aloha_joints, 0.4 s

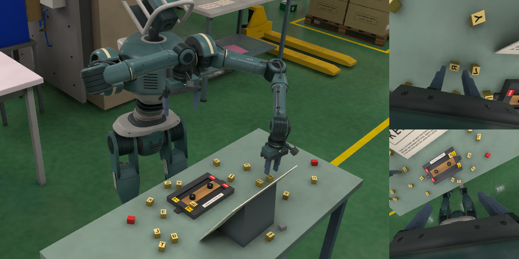R joints 112 26 -83 110 -65 98 -93, 349 -51 369, 0 0 -100, 0 -100 0, 110. L joints 78 56 -101 90 83 -69 41, 472 320 56, 0 -1 -100, 7 -100 1, 39. Torso joints 492. Base. Camera 1587 -788 1163, -72 46 -52, 51 86 6
[1.358, 0.972, -1.761, 1.578, 1.450, -1.197, 0.708, 0.35, 1.958, 0.450, -1.455, 1.919, -1.143, 1.708, -1.621, 1.00, 0.492, 0.000, 0.000, 0.000]

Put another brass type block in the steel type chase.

[1.298, 0.936, -1.770, 1.523, 1.427, -1.145, 0.696, 0.15, 1.958, 0.450, -1.455, 1.920, -1.143, 1.707, -1.620, 1.00, 0.492, 0.000, 0.000, 0.000]
